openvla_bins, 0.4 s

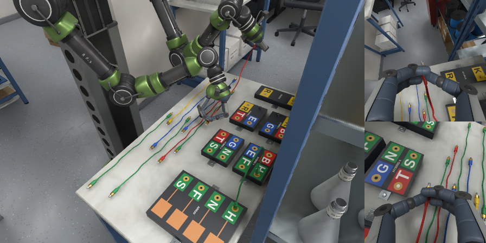R 102 1 914, -27 95 16, -96 -28 6, 0, tips 0 -5 127, 12 1 127, -12 13 131. L 300 -307 980, 43 14 89, 62 67 -40, 0, tips 0 7 129, 12 0 128, -12 -12 131. Base. Camera 689, -7 -73 -69

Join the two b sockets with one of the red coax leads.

140 98 83 153 177 114 0 128 128 128 128 128 128 128 128 128 134 150 77 80 102 106 0 128 128 128 128 128 128 128 128 128 128 128 128
